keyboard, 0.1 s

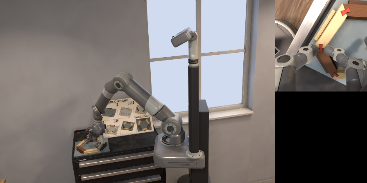R -357 953 1752, -12 99 -7, -65 -2 76, 11, tips 0 -18 176, 30 100 174, 0 17 178, -30 100 174. Base. Camera 1007, -2 30 95, 100 7 0

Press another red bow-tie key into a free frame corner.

> z4 index 0 7 -5 middle 0 1 0 ring 0 2 -1
